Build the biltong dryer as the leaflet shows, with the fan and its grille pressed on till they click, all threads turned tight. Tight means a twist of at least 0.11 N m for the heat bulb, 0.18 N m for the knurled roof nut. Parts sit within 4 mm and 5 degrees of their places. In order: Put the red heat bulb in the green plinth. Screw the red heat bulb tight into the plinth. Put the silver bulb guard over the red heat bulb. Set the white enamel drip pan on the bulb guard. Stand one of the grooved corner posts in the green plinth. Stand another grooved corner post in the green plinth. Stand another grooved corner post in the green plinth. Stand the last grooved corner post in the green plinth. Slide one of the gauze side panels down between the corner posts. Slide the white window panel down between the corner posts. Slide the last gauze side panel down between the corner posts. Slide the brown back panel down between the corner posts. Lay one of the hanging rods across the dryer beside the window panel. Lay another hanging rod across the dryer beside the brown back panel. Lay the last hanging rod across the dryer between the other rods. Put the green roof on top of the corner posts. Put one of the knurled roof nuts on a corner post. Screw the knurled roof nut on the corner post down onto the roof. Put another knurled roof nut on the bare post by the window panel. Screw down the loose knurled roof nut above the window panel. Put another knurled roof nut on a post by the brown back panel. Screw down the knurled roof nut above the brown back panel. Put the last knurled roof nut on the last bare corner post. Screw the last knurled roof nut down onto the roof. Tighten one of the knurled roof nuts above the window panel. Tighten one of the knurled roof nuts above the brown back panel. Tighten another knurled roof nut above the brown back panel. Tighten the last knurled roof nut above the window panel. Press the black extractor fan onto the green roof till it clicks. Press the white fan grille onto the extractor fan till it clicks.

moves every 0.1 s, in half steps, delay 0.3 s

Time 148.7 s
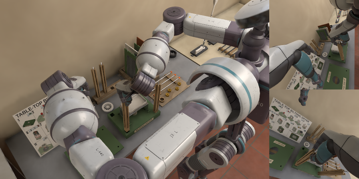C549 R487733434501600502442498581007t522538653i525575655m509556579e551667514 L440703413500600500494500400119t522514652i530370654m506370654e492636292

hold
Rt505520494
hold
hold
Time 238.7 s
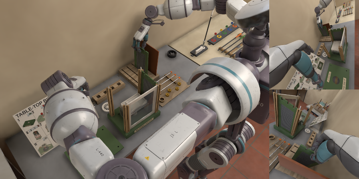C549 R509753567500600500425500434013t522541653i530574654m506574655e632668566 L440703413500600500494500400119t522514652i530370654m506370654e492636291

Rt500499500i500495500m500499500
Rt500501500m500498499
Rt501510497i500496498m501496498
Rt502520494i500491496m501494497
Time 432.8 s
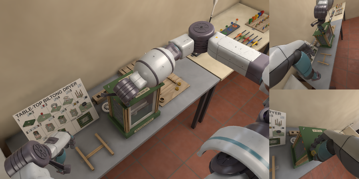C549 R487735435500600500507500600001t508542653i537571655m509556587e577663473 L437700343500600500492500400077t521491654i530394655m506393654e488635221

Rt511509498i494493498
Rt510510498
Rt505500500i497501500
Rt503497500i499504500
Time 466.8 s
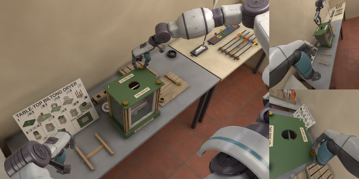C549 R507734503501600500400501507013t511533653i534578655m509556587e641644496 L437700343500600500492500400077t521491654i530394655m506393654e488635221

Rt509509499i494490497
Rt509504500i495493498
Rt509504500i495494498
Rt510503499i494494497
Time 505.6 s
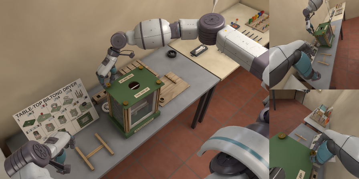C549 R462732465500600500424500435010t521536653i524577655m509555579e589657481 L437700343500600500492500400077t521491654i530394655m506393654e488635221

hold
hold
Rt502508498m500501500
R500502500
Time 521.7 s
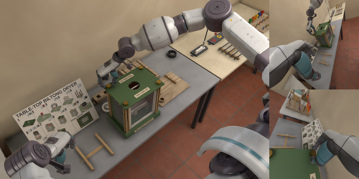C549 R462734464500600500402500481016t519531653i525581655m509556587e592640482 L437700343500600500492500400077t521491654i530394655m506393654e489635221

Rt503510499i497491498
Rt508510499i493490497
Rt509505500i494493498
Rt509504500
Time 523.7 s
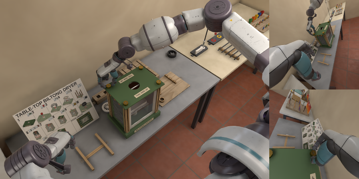C549 R462734464500600500402500481016t516532653i528581655m509556587e592640482 L437700343500600500492500400077t521491654i530394655m506393654e489635221

Rt507511499i495490498
Rt509510499i494490497
Rt509505500i495494498
Rt509504499i495494497
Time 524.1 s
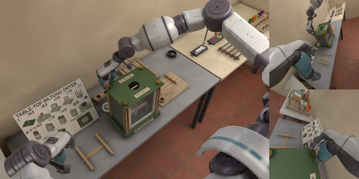C549 R462734465500600500402500481000t503542653i541570655m509556587e592640482 L437700343500600500492500400077t521491654i530394655m506393654e488635221

Rt510503499i494495497
Rt511504498i494495497
Rt512504498i493495497
Rt512506498i493494497
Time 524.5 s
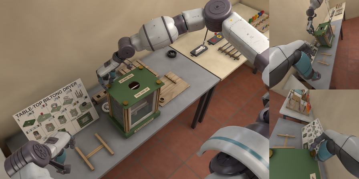C549 R462734464500600500402500481000t507544653i538570655m509556587e592640482 L437700343500600500492500400077t521491654i530394655m506393654e488635221

Rt512507498i493493497
Rt511509497i495492497
hold
Rt503498500i498503500
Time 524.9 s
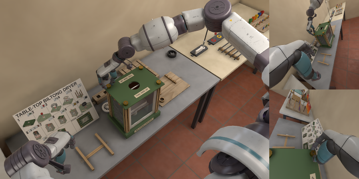C549 R462735465500600500402500481007t513538653i530575655m509556587e592640482 L437700343500600500492500400077t521491654i530394655m506393654e488635221

Rt501496500i500505500
Rt499496500i501505500
Rt493499500i507501500
Rt487503500i513497500
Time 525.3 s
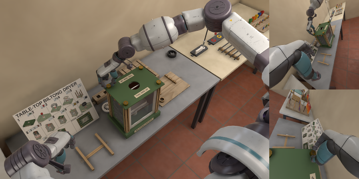C549 R462735465500600500402500481011t520535653i524577655m509556587e593640482 L437700343500600500492500400077t521491654i530394655m506393654e488635221

Rt484508500i515492500
Rt489510500i511491500
Rt497510499i503491499
Rt505510499i496490498
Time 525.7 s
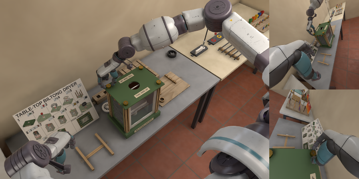C549 R462734464500600500402500481015t513533653i531580655m509556587e592640482 L437700343500600500492500400077t521491654i530394655m506393654e488635221

Rt508510499i493490497
Rt509505500i495493498
Rt509504500i495494498
Rt510504500i495494498
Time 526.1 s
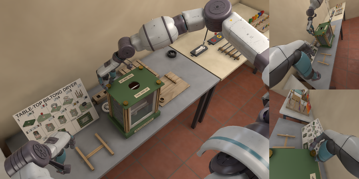C549 R462734465500600500402500481000t505544652i540569654m509556587e592640482 L437700343500600500492500400077t521491654i530394655m506393654e488635221

Rt510504499i494495497
Rt512504499i494495497
Rt512505498i493494497
Rt512506498i493493497
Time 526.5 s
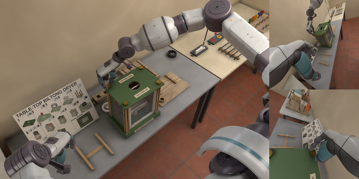C549 R462734465500600500402500481000t507543653i537571655m509556587e592640482 L437700343500600500492500400077t521491654i530394655m506393654e488635221

Rt512508497i494492497
Rt510509497
Rt504499500i497501500
Rt501496500i499504500
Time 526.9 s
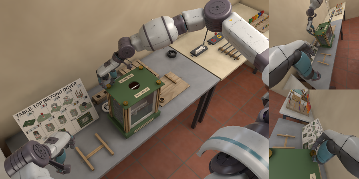C549 R462734465500600500402500481008t514538653i529575655m509556587e592640482 L437700343500600500492500400077t521491654i530394655m506393654e488635221

Rt500496500i500505500
Rt496498500i504503500
Rt490502500i511499500
Rt485507500i515494500
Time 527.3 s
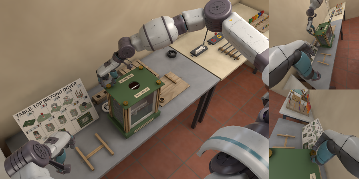C549 R462734465500600500402500481012t520534653i524578655m509556587e593640482 L437700343500600500492500400077t521491654i530394655m506393654e488635221

Rt486509500i514491500
Rt493509499i506491499
R500500500t502510499i499491498
Rt508510499i494490497
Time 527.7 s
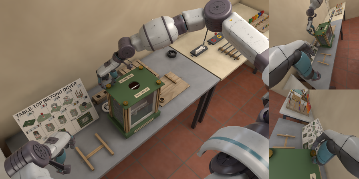C549 R462734465500600500402500481012t510534653i535579655m509556587e592640482 L437700343500600500492500400077t521491654i530394655m506393654e488635221

Rt509506500i494492498
Ri495494498
Rt509504500i495494498
Rt510504499i495494497
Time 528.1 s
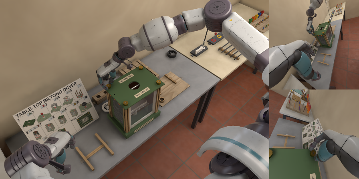C549 R462734465500600500402500481000t505545652i540569654m509556587e592640482 L437700343500600500492500400077t521491654i530394655m506393654e488635221

Rt511504498i494495497
Rt512505498i493494497
Rt512506498i492494497
Rt511507498i493493497
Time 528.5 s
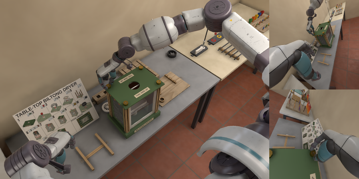C549 R462734465500600500402500481001t508542653i536571655m509556587e592640482 L437700343500600500492500400077t521491654i530394655m506393654e488635221

Rt510509497i495492497
Rt505499500i497501500
Rt503497500i499503500
Rt501496500i500505500
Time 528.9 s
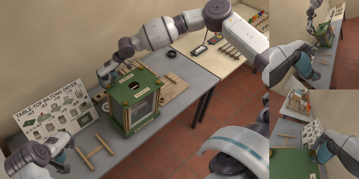C549 R462735465500600500402500481009t516537653i527576655m509556587e592640482 L437700343500600500492500400077t521491654i530394655m506393654e488635221

Rt498497500i502504500
Rt492500500i508501500
Rt486505500i514495500
Rt485509500i515491500
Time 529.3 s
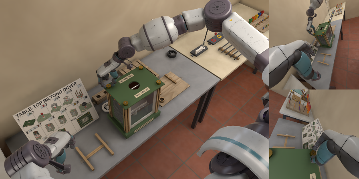C549 R462734465500600500402500481014t520533653i524579655m509556587e593640482 L437700343500600500492500400077t521491654i530394655m506393654e488635221

Rt490510500i509491500
Rt498509499i501491499
Rt506510499i495490498
Rt509510499i494490497
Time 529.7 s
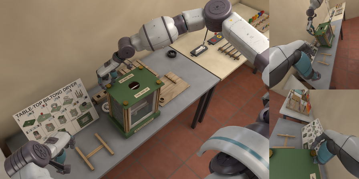C549 R462734465500600500402500481010t507536653i538576655m509556587e592640482 L437700343500600500492500400077t521491654i530394655m506393654e488635221

Rt509505500i495493498
Rt509504500i495494498
Rt510503499i495495497
Rt510504499i494495497
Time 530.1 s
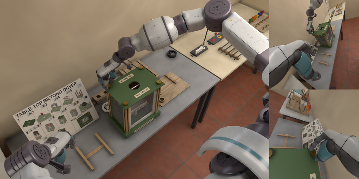C549 R462734465500600500402500481000t505545653i539569655m509556587e592640482 L437700343500600500492500400077t521491654i530394655m506393654e488635221

Rt511505498i493494497
Rt512505498i493494497
Rt512506498i493493497
Rt511508497
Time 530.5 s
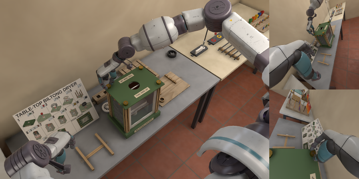C549 R462735465500600500402500481002t509541653i535572655m509556587e592640482 L437700343500600500492500400077t521491654i530394655m506393654e488635221

Rt510509497i497492497
Rt504499500i498502500
Rt502496500i499505500
R501500498t500496500i500505500
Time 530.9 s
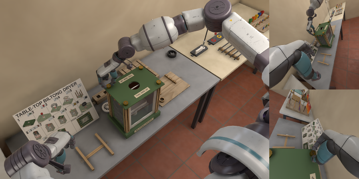C549 R462735465500600500402500481009t517536653i526576655m509556587e592640482 L437700343500600500492500400077t521491654i530394655m506393654e488635221

Rt494498500i505502500
Rt488503500i512498500
Rt484508500i515493500
Rt487509500i513491500
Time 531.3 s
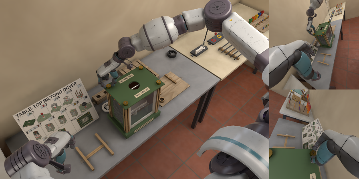C549 R462734465500600500402500481015t520533653i524580655m509556587e593640482 L437700343500600500492500400077t521491654i530394655m506393654e488635221

Rt495509499i504491499
Rt504510499i497490498
Rt508511499i493490497
Rt509506500i495493498
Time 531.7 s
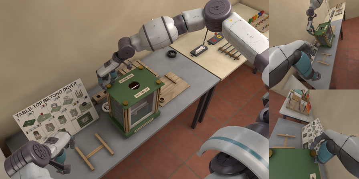C549 R462735465500600500402500481007t504538653i540575655m509556587e592640482 L437700343500600500492500400077t521491654i530394655m506393654e488635221

Ri496494498
Rt509504500i495495498
Rt510504499i494495497
Rt511504498i493495497
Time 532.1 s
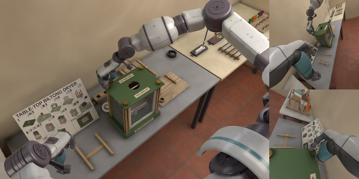C549 R462735464500600500402500481000t505545652i538569654m509556587e592640482 L437700343500600500492500400077t521491654i530394655m506393654e488635221

Rt512505498i493494497
Rt513506498i494494497
Rt512508497i494493497
Rt511509497
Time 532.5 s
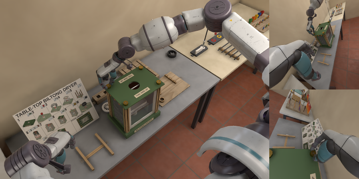C549 R462735465500600500402500481003t509541653i534573655m509556587e592640482 L437700343500600500492500400077t521491654i530394655m506393654e488635221

Rt505499500i497501500
Rt502497500i499504500
Rt501496500i500505500
Rt497497500i503504500
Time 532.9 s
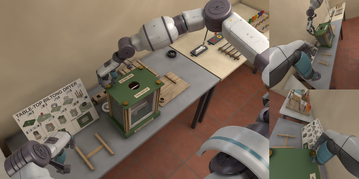C549 R462735465500600500402500481009t518536653i525576654m509556587e593640482 L437700343500600500492500400077t521491654i530394655m506393654e488635221

Rt491501500i509500500
Rt485506500i514495500
Rt485509500i514491500
Rt492509500i508491500
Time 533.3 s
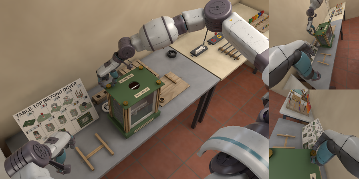C549 R462735464500600500402500481016t520532653i525581654m509556587e592640482 L437700343500600500492500400077t521491654i530394655m506393654e488635221

Rt500510499i500491499
Rt507510499i495490498
Rt509510499i494489497
Rt508504500i495494498
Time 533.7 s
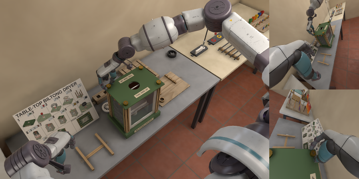C549 R462735465500600500402500481005t503539653i541573655m509556587e592640482 L437700343500600500492500400077t521491654i530394655m506393654e488635221

Rt509504500
Rt510503499i494495497
Rt511504499i494495497
Rt512504498i493495497
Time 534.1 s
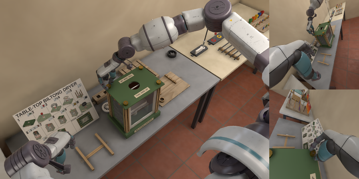C549 R462735465500600500402500481000t506545653i538569655m509556587e592640482 L437700343500600500492500400077t521491654i530394655m506393654e488635221

Rt512505498i493494497
Rt513507497i494493497
Ri495492497
Rt510510498
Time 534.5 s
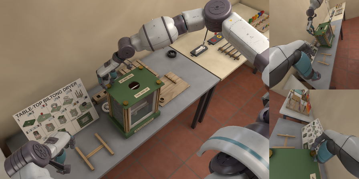C549 R462735465500600500402500481005t510540653i533573655m509556587e592640482 L437700343500600500492500400077t521491654i530394655m506393654e488635221

Rt504498500i498503500
Rt502496500i499506500
Rt500496500i501505500
Rt494499500i507502500
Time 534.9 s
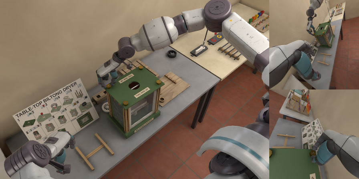C549 R462735465500600500402500481010t518536653i525575654m509556587e593640482 L437700343500600500492500400077t521491654i530394655m506393654e488635221

Rt487504500i513497500
Rt484508500i515492500
Rt488510500i510491500
Rt497509499i503491499
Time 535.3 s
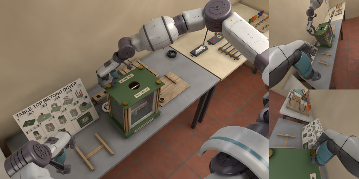C549 R462735464500600500402500481016t519532653i526581654m509556587e592640482 L437700343500600500492500400077t521491654i530394655m506393654e489635221

Rt505510499i496490498
Rt509510499i494489497
Rt509505500i495493498
Ri495494498
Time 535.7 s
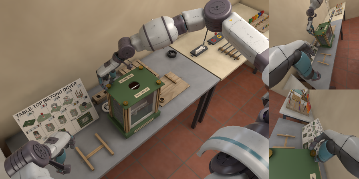C549 R462735465500600500402500481002t503542653i541572655m509556587e592640482 L437700343500600500492500400077t521491654i530394655m506393654e488635221

Rt509504500i495495498
Rt510504499i494495497
Rt512504498i494495497
Rt513505498i493495497
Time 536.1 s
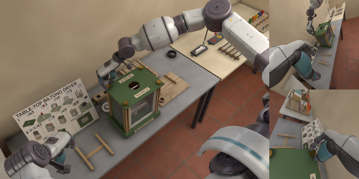C549 R462734465500600500402500481000t506544653i538569655m509556587e592640482 L437700343500600500492500400077t521491654i530394655m506393654e488635221

Rt513506498i493494497
Rt512508498i494493497
Rt510509497
Rt504499500i497502500
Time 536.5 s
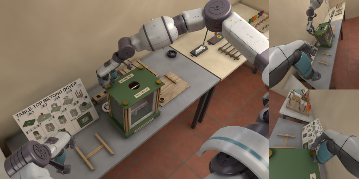C549 R462735465500600500402500481006t511539652i532574655m509556587e592640482 L437700343500600500492500400077t521491654i530394655m506393654e488635221

Rt503496500i499504500
Rt501495500i500505500
Rt496497500i504503500
Rt489502499i510499500
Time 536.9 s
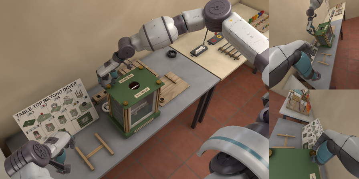C549 R462735465500600500402500481010t519536653i524576654m509556587e593640482 L437700343500600500492500400077t521491654i530394655m506393654e488635221

Rt485507500i515494500
Rt486510500i514491500
Rt493509500i506491500
Rt502510500i499491499
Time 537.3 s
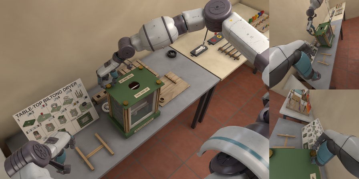C549 R462735464500600500402500481016t515532653i529581655m509556587e592640482 L437700343500600500492500400077t521491654i530394655m506393654e489635221

Rt508510499i494489497
Rt510506500i494491498
Ri495494498
Rt509504500i495495498
